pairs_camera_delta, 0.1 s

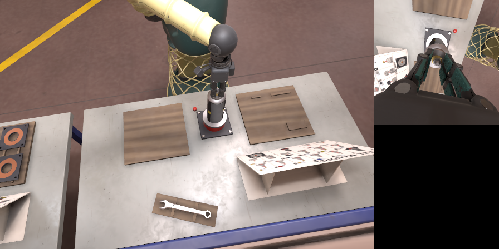R 113 -134 852, 6 45 89, 1 -89 45, 27. Base. Camera 993, -6 -45 -89

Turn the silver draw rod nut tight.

position x=+1 y=-1 z=+1 rotation rx=-1.5 ry=-11.7 rz=-23.1 | base forward=+0 left=+0 turn_left=+0.0
